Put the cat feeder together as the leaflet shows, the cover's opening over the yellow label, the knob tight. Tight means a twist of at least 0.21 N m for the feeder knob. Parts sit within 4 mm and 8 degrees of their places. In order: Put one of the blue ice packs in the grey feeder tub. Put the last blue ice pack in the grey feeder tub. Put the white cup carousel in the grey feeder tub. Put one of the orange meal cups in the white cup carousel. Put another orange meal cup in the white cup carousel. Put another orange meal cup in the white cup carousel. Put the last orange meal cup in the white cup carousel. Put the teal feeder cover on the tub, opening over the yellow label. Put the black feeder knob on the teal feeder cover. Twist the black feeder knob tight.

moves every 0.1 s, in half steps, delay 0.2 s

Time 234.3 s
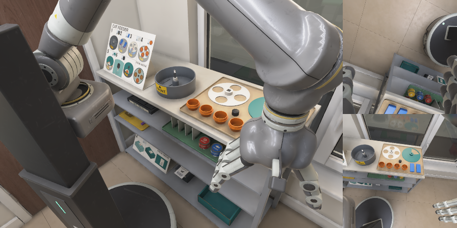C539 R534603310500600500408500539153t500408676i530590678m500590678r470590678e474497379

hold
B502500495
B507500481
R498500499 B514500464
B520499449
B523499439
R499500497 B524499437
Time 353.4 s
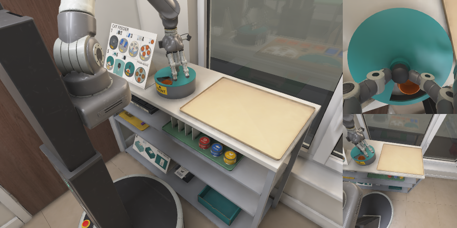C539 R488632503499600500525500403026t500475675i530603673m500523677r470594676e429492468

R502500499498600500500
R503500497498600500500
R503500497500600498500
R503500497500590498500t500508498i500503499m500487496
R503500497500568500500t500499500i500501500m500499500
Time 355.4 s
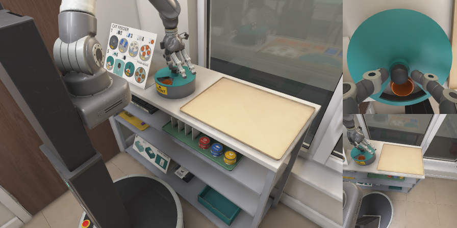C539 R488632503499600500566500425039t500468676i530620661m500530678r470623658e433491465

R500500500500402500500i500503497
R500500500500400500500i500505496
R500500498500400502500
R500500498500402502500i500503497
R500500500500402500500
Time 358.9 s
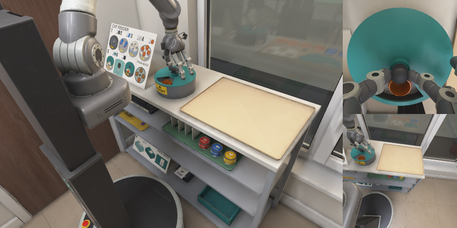C539 R488633503499600500567501426025t500474675i530594676m500523678r470595676e433491466

R504500501498600500500t500512496m500479492
R504498499500600500500m500480492
R502500499500600500500
R502500499498600500500
R502498499498600500500
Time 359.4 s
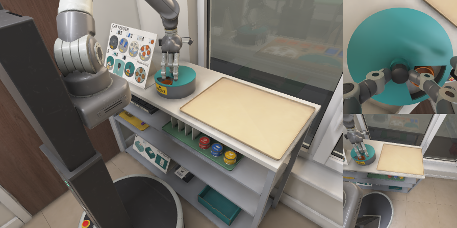C539 R488633503499600501467500406026t500474675i530594676m500523678r470595676e423496473

R502500499500588498500t500506498m500490497
R503500497500568498500t500499500m500499500
R503498497t500498500m500501500
R500500498498484501500t500497500m500502500
R500500498500444502500t500496500m500503499
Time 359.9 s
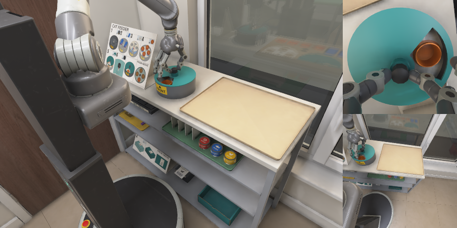C539 R488633503500600501407501463027t500474675i530594676m500524678r470595676e412504480

R501500496500416500500t500495500i500509496m500505499r500508496
R500500498500402500500t500497500i500519490r500516491
R500500500500398500500i500518490r500517491
R500500500500398500500i500516490m500501500r500516490
R500500500500400500500i500513491r500513490
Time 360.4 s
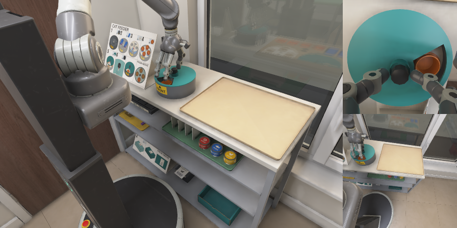C539 R488633503500600500440500420038t500469675i530602672m500530678r470602673e419499476

R500498500500400500500i500511492r500511491
R500498500500398500500t500499500
R500500500500400500500i500503497r500505496
R500500500500400500500
R500500500500400502500i500502498
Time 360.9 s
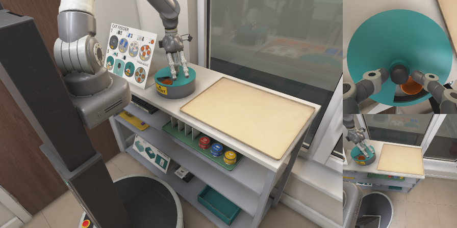C539 R488633503500600500534500406039t500468675i530623659m500531678r470622659e429492468

R500500498500400502500i500504496
R500498500500400500500
R498500500500398500500i500504496
R498500500500400500500
R500500498500400502500i500504496
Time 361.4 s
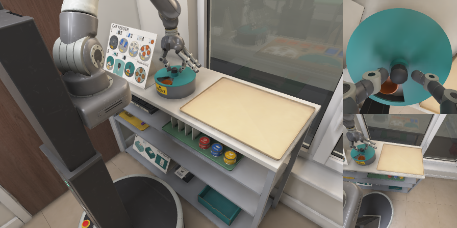C539 R488633503500600499597500476040t500468675i530622659m500531678r470624657e439489462

R500500498500398502500i500503497
R502500500500400500500
R500498500500400500500t500507500m500492500
R500498500500400502500t500502500i500503497m500496499
R500500498500412502500t500511497i500501499m500482495r500495504
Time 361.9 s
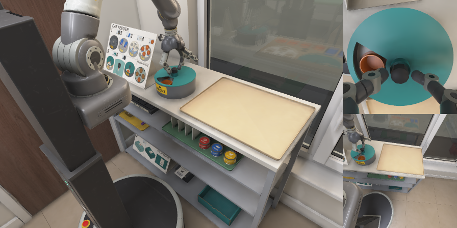C539 R488633503501600499574500567040t500468675i530621660m500531678r470624657e447487456

R500502500500432500500t500504500i500504497m500496500r500501500
R498500500500458500500t500503501m500502501
R499500498500482500500t500506499i500503497m500489497r500500501
Rt500517494i500497502m500471488r500493506
Rt500526488i500493506m500456477
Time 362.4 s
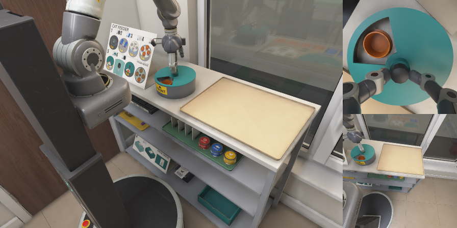C539 R488632503501600499510500600029t500473675i530623659m500525678r470624657e453487451

R500500500i500492506m500458478r500490508
Rt500527488i500492506m500457477r500494504
R500498500500504500500i500492506r500496503
R500498500500522500500i500492505r500498501
R500498500500546500500i500492505
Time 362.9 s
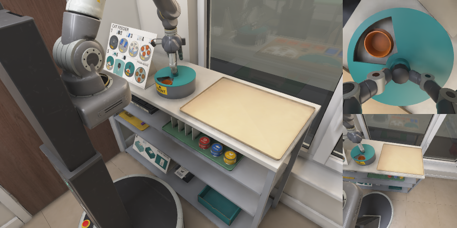C539 R488633503501600499508501600025t500475675i530615665m500523677r470610669e453487452

R500498500500574500500i500492505
R500498500500594500500i500492505r500497502
R500498500500602500500i500492505r500495503
R500498500500602500500
R500498500500602498500
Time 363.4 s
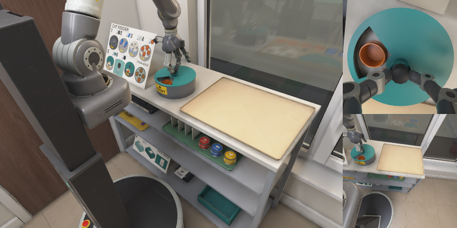C539 R488633503500600499550501586025t500475675i530605671m500523677r470608670e449487455

R502498500500602498500i500499500r500498501
R502498500500604500500
R502498500500604500500i500499500r500498501
R502498500500602498500i500498501r500498501
R502498500500602498500
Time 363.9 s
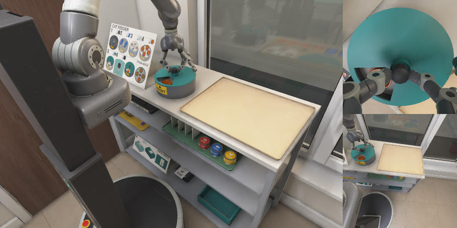C539 R488633503499600499600501495025t500475675i530598675m500523677r470602673e441488460

R502498500500602500500
R504498499500604500500i500498500r500498501
R504498499500602500500
R502498499500598498500
R504498499499578498500e463516524
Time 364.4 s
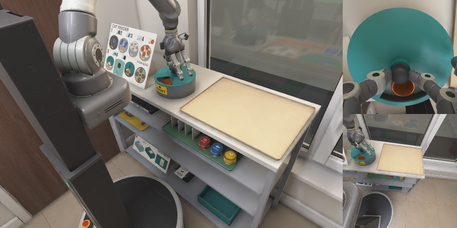C539 R488633503499600500558501419025t500475675i530596676m500523677r470601674e433491466

R504498499500556500500
R504498499500548500500
R503496497500550500500
R502496499500542500500
R502498499500532500500
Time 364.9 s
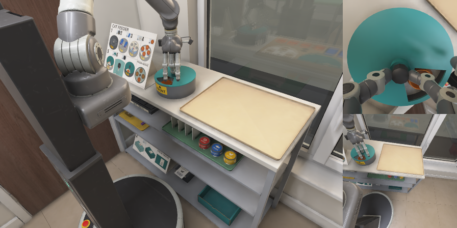C539 R488633503499600501487501401025t500475675i530594676m500523677r470599675e425495471

R503496497500518500500
hold
hold
R502498499500508500500
R502498499500516500500
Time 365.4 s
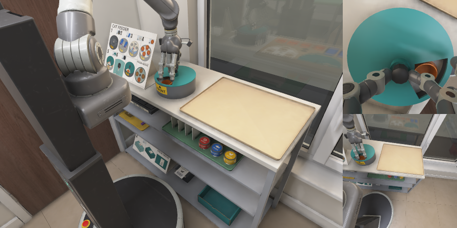C539 R488633503500600501460501408025t500475675i530594676m500523677r470599675e422496473

R502496499500522500500
R502498499500526500500
R502498499500526500500
R502496499500524500500
R503498497500518500500
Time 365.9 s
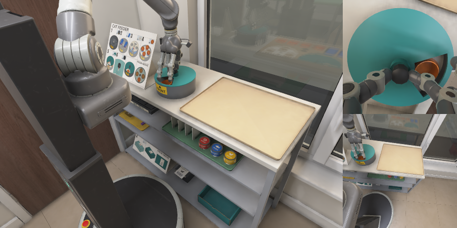C539 R488633503500600501448501415025t500475675i530594676m500523677r470599675e420497474

R503498497
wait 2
Rt500514495m500476491
Rt500499500m500499500
Rt500498500m500501500
Rt500497500m500502500
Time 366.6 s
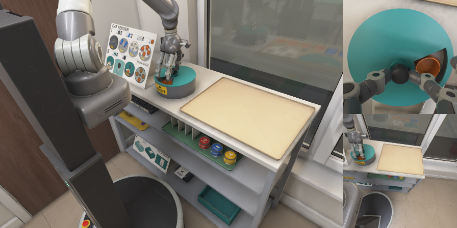C539 R488633503500600501439501421025t500475675i530594676m500524677r470599675e419498475

Rt500497500m500502500
Rt500495500i500509496m500504499r500507496
Ri500516492m500505500r500515491
Rt500496501i500521488m500504500r500519487
Ri500519488r500516488
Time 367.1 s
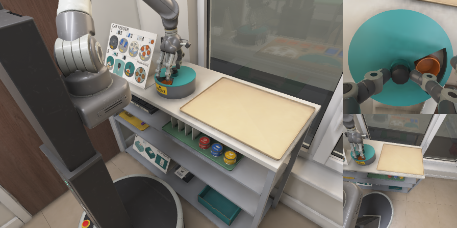C539 R488633503500600501438501421033t500471675i530596675m500528678r470600674e419498475

Rt500498501i500514489r500510492
R500486500i500509493r500507494
R500460500
R496432493i500503498r500503498
R488412481
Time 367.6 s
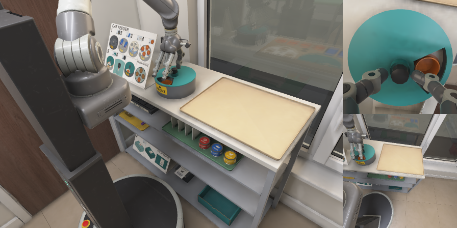C539 R488631503500600501438501421041t500467676i530622660m500531678r470622660e419498475

R475412465r500501499
R463424448
R460444443498500501500
R466464451
R480480471
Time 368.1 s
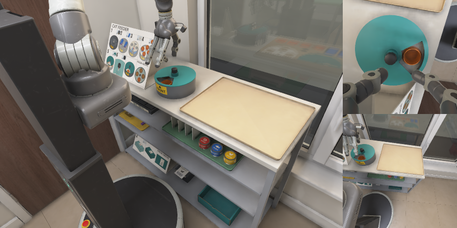C539 R483610496500600502438502421041t500467676i530624657m500531678r470624657e411484457

R493492488
hold
R500502500
hold
hold
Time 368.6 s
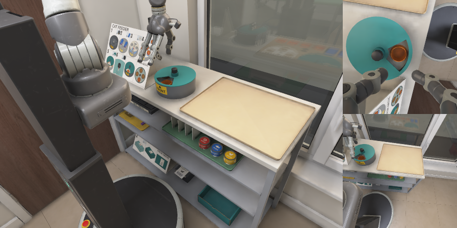C539 R478605489500600501438501421041t500467676i530624657m500531678r470625657e409479447

hold
R500502500
hold
hold
hold
hold
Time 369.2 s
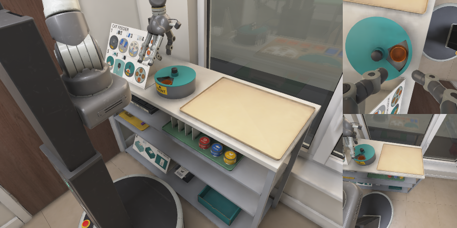C539 R478605489500600501438500421041t500467676i530624657m500531678r470625657e409479448

hold
hold
hold
hold
hold
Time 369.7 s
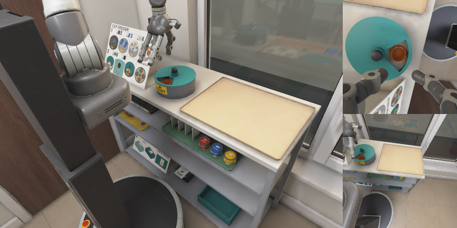C539 R478605489500600501438500421041t500467676i530624657m500531678r470625657e409479448

hold
hold
hold
hold
hold
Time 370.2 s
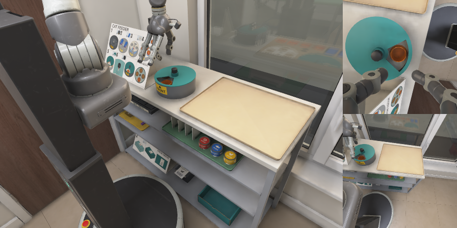C539 R478605489500600501438500421041t500467676i530624657m500531678r470625657e409479448

done
